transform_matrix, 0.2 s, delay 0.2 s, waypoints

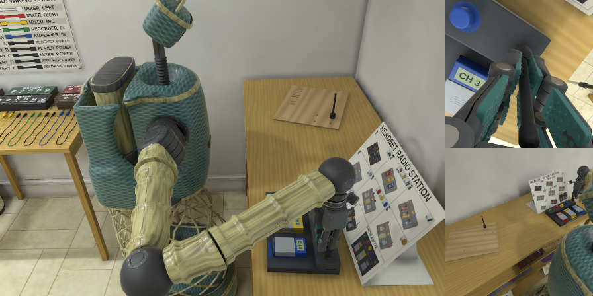R 574 -523 109, 0 -1 -100, 26 -96 1, 9. Base. Camera 388 -1216 901, -9 82 -57, 100 8 -5
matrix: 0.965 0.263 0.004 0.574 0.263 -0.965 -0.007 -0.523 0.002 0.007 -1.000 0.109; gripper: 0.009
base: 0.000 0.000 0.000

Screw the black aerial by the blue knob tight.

matrix: 0.964 0.266 0.006 0.574 0.266 -0.964 -0.012 -0.523 0.002 0.014 -1.000 0.109; gripper: 0.000
base: 0.000 0.000 -0.001
